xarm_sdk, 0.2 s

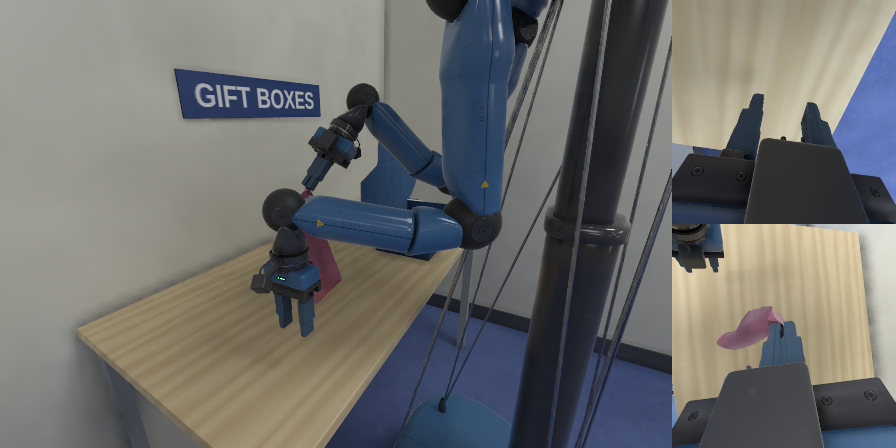R 394 203 342, 32 54 -78, 91 5 41, 2. L 300 380 110, 0 -1 -100, -100 -4 0, 42. Base. Camera -65 743 471, 56 -77 -31, -82 -57 -4
right.set_servo_cartesian([394.1, 203.4, 341.7, 152.2, -28.6, 107.5])
right.set_gripper_position(19)
left.set_servo_cartesian([300.2, 380.3, 110.3, 179.9, -0.4, -87.8])
left.set_gripper_position(378)
base.move(0.0, 0.0, 0.0)

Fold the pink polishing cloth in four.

right.set_servo_cartesian([385.5, 212.9, 331.9, 157.5, -33.1, 101.3])
right.set_gripper_position(46)
left.set_servo_cartesian([299.9, 387.8, 112.2, 179.8, -0.1, -87.8])
base.move(-0.1, 0.0, 0.0)
